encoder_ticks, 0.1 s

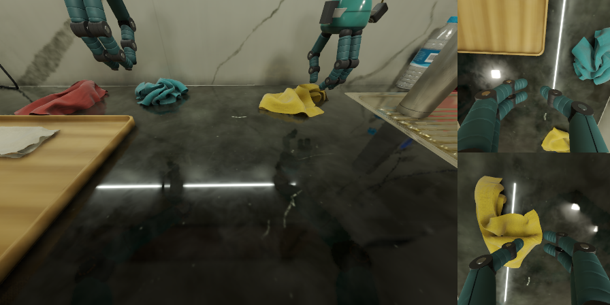R joints 86 45 -72 63 90 -88 -159, 576 -220 938, -2 -1 -100, -97 -24 2, 31, tips 0 -25 145, 12 24 147, -12 23 147. L joints 90 56 -73 91 -84 89 53, 498 181 998, 1 -1 -100, 100 -1 1, 20, tips 0 19 145, 12 -18 146, -12 -18 146. Torso joints 487. Base. Head 0 42. Camera 192 0 1051, 74 0 -67, 0 -100 0
3024,2565,1223,2765,3074,1043,241,31,0,-25,145,12,24,147,-12,23,147,3077,2688,1217,3084,1092,3056,2652,20,0,19,145,12,-18,146,-12,-18,146,487,0,0,2048,2048,2527

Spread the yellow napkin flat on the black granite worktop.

2996,2536,1219,2714,3053,1079,205,31,0,-25,145,12,24,147,-12,24,147,3077,2689,1217,3084,1092,3056,2651,20,0,19,145,12,-18,146,-12,-18,146,487,0,0,2048,2048,2526
